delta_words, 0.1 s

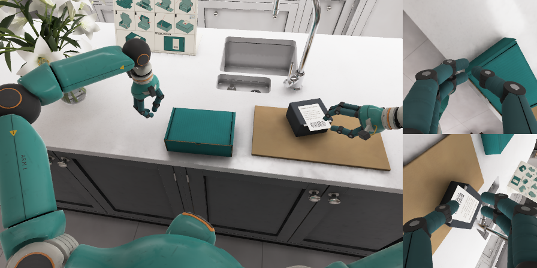R 378 665 535, -60 64 48, -51 -77 39, 32, tips 0 -25 146, 12 24 147, -12 24 146. L -196 650 596, -4 100 6, 75 -1 66, 3, tips 0 11 145, 12 -10 147, -12 -10 147. Base. Camera 824, -4 80 60, 100 5 0

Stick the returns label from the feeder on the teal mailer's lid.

R right 2 down 3 away 3 tipaway 0 close 1t500500501i500501500m500500500 L right 2 down 2 away 3 tipaway 0 open 1t500500501i500499500m500500500 B518494497
